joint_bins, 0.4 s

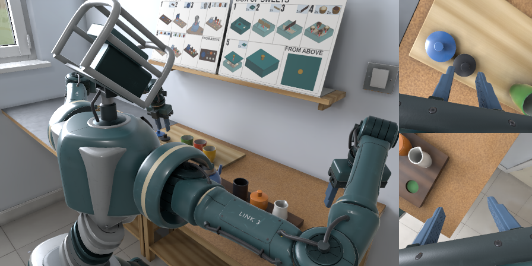R joints 73 94 -51 104 -75 99 -31, 363 -469 187, 19 18 -97, 70 -72 1, 72. L joints 116 63 -121 94 -89 70 45, 521 393 80, 25 6 -97, 27 -96 1, 36. Torso joints 265. Base. Camera -332 -639 631, 67 63 -40, 69 -72 1

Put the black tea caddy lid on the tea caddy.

128 128 128 128 128 128 128 168 123 127 127 126 126 123 128 77 128 128 128 128
